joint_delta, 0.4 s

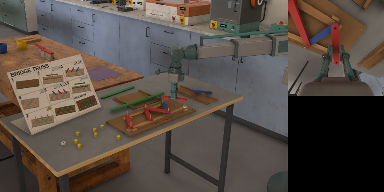R joints -56 86 169 170 0 -86 26, 498 659 77, 0 0 -100, 50 -86 0, 19. Torso joints 671. Base. Camera -700 1912 790, 70 -61 -38, -65 -76 1

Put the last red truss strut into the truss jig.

R500497500500500503499481
